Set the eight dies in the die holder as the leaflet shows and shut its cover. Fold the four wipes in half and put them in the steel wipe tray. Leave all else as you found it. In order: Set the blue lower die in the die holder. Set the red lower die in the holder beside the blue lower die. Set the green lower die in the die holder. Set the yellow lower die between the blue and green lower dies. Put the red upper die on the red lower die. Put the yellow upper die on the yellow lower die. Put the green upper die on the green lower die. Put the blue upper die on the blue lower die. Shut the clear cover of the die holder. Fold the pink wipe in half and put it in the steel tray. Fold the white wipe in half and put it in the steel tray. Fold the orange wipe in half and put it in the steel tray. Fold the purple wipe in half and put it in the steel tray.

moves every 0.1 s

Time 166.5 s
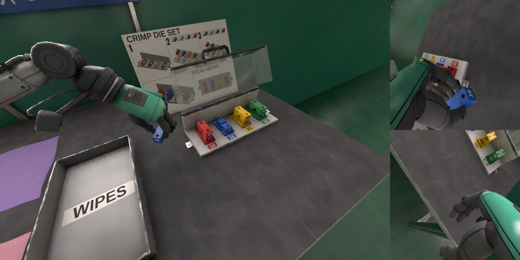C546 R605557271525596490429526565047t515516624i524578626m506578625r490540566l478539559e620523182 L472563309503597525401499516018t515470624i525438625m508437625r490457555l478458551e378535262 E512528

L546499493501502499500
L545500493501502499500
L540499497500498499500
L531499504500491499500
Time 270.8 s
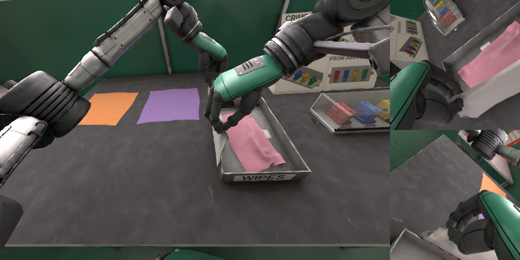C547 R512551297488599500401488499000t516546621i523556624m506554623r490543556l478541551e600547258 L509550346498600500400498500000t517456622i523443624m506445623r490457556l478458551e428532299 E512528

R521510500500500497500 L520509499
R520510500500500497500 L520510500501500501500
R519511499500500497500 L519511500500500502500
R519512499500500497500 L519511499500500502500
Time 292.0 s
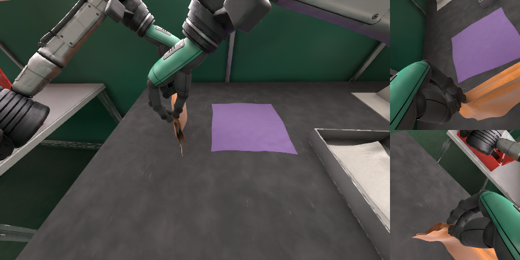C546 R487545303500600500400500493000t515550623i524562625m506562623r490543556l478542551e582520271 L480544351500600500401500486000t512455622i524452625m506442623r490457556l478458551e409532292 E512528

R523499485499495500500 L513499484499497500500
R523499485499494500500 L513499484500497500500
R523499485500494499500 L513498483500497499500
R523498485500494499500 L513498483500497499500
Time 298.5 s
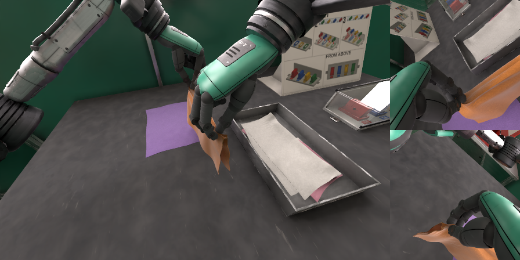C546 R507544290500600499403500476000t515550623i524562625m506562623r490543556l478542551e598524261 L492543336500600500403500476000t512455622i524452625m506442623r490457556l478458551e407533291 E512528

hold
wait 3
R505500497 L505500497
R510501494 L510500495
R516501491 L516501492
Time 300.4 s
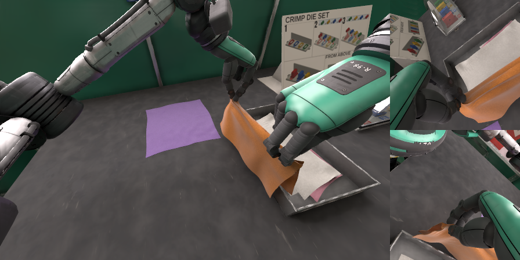C546 R536549278500600499403500476000t515550623i524562625m506562623r490543556l478542551e617531238 L522547325499600499403499476000t512455622i524452625m506442623r490457556l478458551e424532298 E512528

R520510504 L520509505500500501500
R520510505e506501486 L520509505500500501500
R519510504 L520509504
R519509504 L520509504500500501500
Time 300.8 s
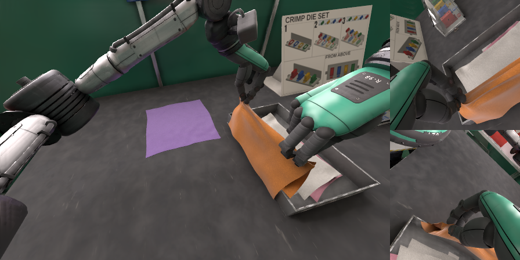C546 R545554280500600499403500476000t515550623i524562625m506562623r490543556l478542551e619532232 L530551327497600499403497476000t512455622i524452625m506442623r490457556l478458551e432532299 E512528

R519511504 L521511505500500501500
R519511505 L521512505500500502500
R519512505 L520512505500500502500
R519512504 L520511505500500502500
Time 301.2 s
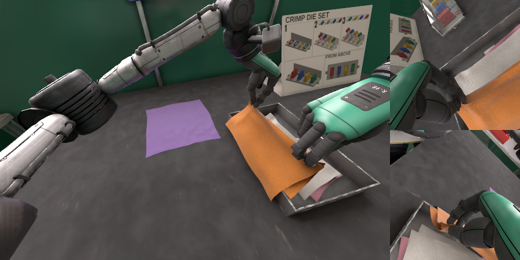C546 R553558282500600499403500476000t515550623i524562625m506562623r490543556l478542551e621534228 L539556329494600498403494476000t512455622i524452625m506442623r490457556l478458551e441532300 E512528

R518512504501500499500 L519512504500500502500
R518513504 L519513504500500502500
R517513504 L519513504500500502500
R516513504 L519514504500500502500
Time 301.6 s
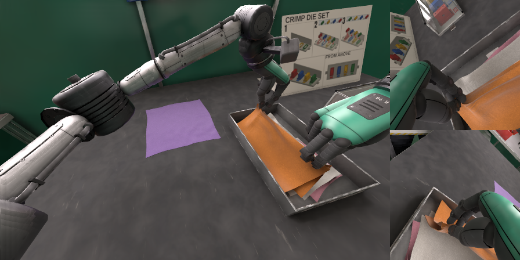C546 R560564284500600500403500476000t515550623i524562625m506562623r490543556l478542551e622535224 L547562331491600497403491476000t512455622i524452625m506442623r490457556l478458551e451533300 E512528

R516513504500500499500 L518514504500500502500
R516515504501500498500 L517514504500500502500
R515515503501500498500 L517514504
R514515503501500498500 L517515504
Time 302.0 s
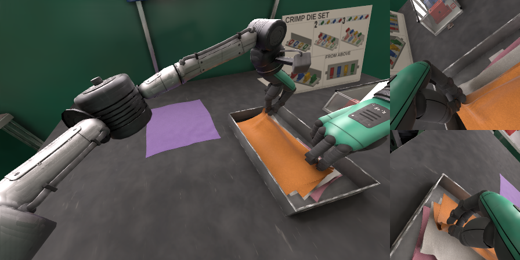C546 R567570286502600501403503476000t515550623i524562625m506562623r490543556l478542551e622537222 L554568333488599497404488476000t512455622i524452625m506442623r490457556l478458551e460534298 E512528

R513515503500500498500 L516516503e516501496
R510513503500500498500 L512514502500500500500e513499497
R508509502501500498500 L508509502e509498498
R504505500 L504504501
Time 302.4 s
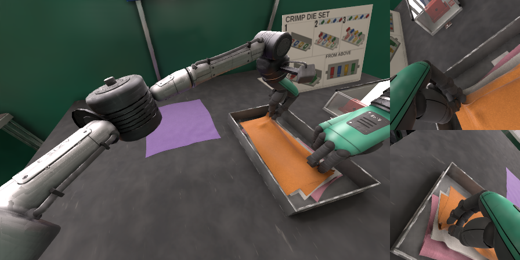C547 R571575287505600501403505476000t515550623i524562625m506562623r490543556l478542551e623537221 L559573334488599496404488476000t512455622i524452625m506442623r490457556l478458551e466534296 E512528

hold
hold
hold
R501499501501500497500 L500500500501500499500
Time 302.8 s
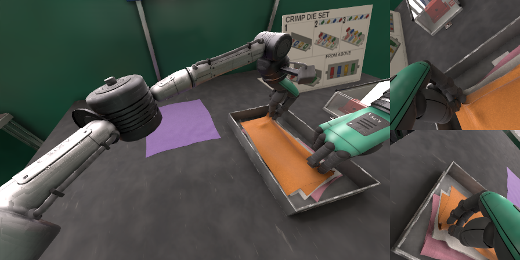C546 R571576287505600502403506476000t515550623i524562625m506562623r490543556l478542551e623537220 L559574334489599497404488476000t512455622i524452625m506442623r490457556l478458551e466534296 E512528

R502500501501500494500 L501499500501500498500
R503501501502500492500 L501500500501500497500
R504501501502500491500 L501500500501500496500
R505501501502500492500 L502501501501500495500
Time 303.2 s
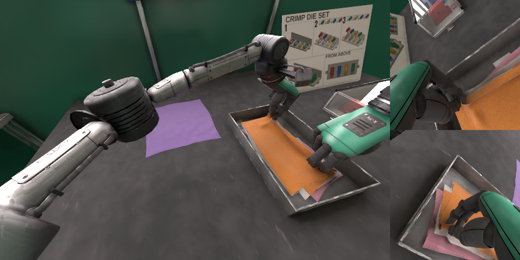C546 R573576288515599504404516476000t515550623i524562625m506562623r490543556l478542551e622537221 L560574334492600498403492476000t512455622i524452625m506442623r490457556l478458551e464535297 E512528

R505500501502500493500 L503501501501500495500
R506500501502500494500 L502501500501500496500
R505501500501500495500e500495500 L501500500501500496500
R503501500 L500500500501500497500
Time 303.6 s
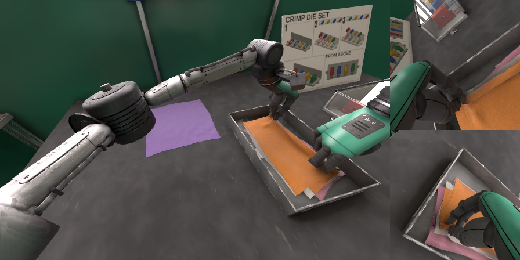C546 R576577288525597506406526476000t515550623i524562625m506562623r490543556l478542551e622536222 L561574335499600500403499476000t512455622i524452625m506442623r490457556l478458551e461537298 E512528

hold
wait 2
Lt505485494
Lt504492497i498505498m500502499r500501502l500501501
Lt503505501i500493501m501498501r500501503l501502505
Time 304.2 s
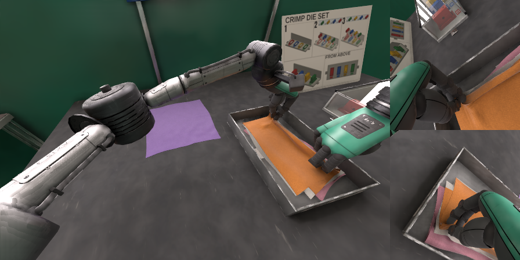C546 R576577288525597506406526476000t515550623i524562625m506562623r490543556l478542551e622536222 L561575335500600500403500476000t512455622i524451625m506442624r490458556l478458551e461538298 E512528

Lt503514502i501485501m501495501r500502508l500501506
Lt503516502i501485500m501495501r500501505l501502507
Lt502514502i499488499m500496501
Lt500505501i499496500r500500502
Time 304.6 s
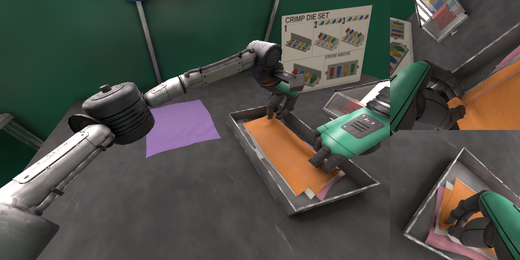C546 R576577288525597506406525476000t515550623i524562625m506562623r490543556l478542551e622536222 L561575335500600500403500476018t515469624i525437625m507437625r490459563l479461558e461538298 E512528

Ll500500501
Lt500499500r500500502
L500500500500500498500i500501500r500500502
L501500501501500496500
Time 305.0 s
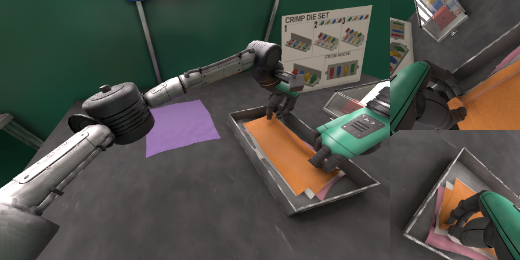C546 R576577288525597506406525476000t515550623i524562625m506562623r490543556l478542551e622536222 L561575335501600500403501476019t515470625i524436626m506436625r490460565l478461559e460538298 E512528

L501500502501500495500
L502500502501500495500
L503500503501500496500
L503499503
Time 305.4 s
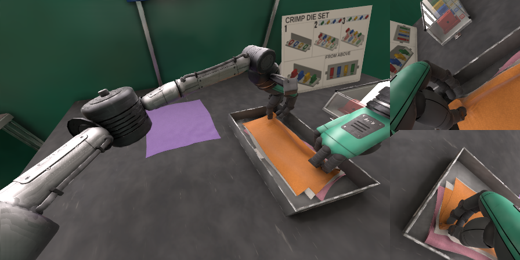C546 R576577288525597506406525476000t515550623i524562625m506562623r490543556l478542551e623536222 L562575336507600502403507476019t515470625i524436626m506436625r490460566l478461559e459540298 E512528

L502494502500500499500
L500488499
L496481496500500501500
L491476491499500504500
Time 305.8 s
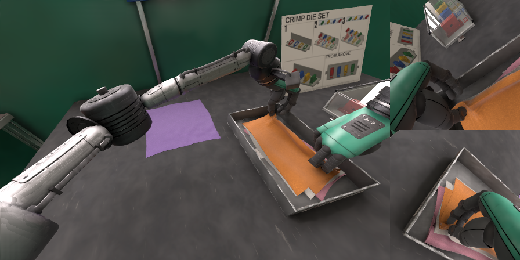C546 R576577288525597506406525476000t515550623i524562625m506562623r490543556l478542551e622536222 L562571336508600502403508476019t515470625i524436626m506436625r490460566l478461559e458538298 E512528

L485472484499500506500
L480471476498500507500
L474472468498500508500e480480504
L470475461498500509500e477480503
